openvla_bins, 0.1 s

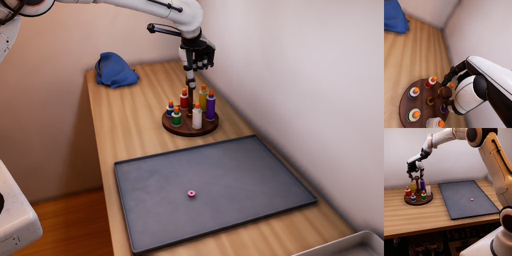R -5 -171 1088, -1 85 52, 25 -50 83, 17, tips 6 39 177, 36 92 178, 10 63 99, -14 59 88, -31 58 79. Base. Camera 603, 1 -85 -53

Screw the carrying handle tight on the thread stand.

128 128 128 128 128 128 6 130 130 128 127 126 128 128 128 128 128 128 128 128 128 128 128 128 128
